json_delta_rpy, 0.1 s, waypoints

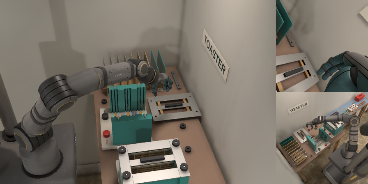R 535 161 176, 10 6 -99, 91 41 12, 38, tips 12 14 104, 18 65 106, 3 65 106. Base. Camera 275 -780 1009, 13 75 -65, 99 -17 0

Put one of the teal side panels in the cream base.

{"arm": {"position": {"x": 37.7, "y": 29.2, "z": 2.4}, "rotation": {"roll": 0.9, "pitch": -4.2, "yaw": -18.7}, "thumb": {"thumb_x": 0.2, "thumb_y": -0.7, "thumb_z": 0.0}, "index": {"index_x": 0.0, "index_y": 0.3, "index_z": 0.0}, "middle": {"middle_x": 0.0, "middle_y": 0.4, "middle_z": 0.0}}, "base": {"forward": -0.1, "left": 0.1, "turn_left": 0.0}}
